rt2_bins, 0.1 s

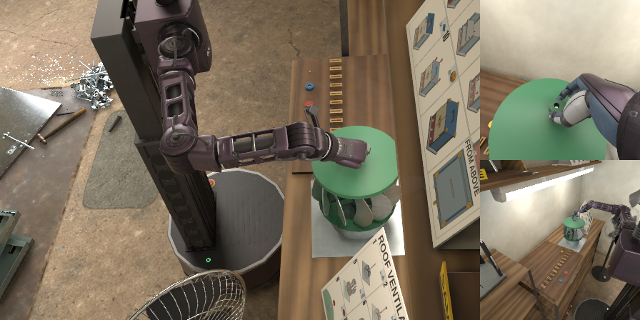R 480 -442 280, 15 45 -88, 96 -28 2, 12, tips 13 22 104, 13 56 105, 6 38 53, -8 36 47, -18 35 43. Base. Camera 379 -1284 1356, -13 62 -77, 98 -2 -18

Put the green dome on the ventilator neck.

0 128 128 123 128 128 128 255 128 128 128 128 128 128 128 128 128 128 128 128 128 128 128 128 128 128
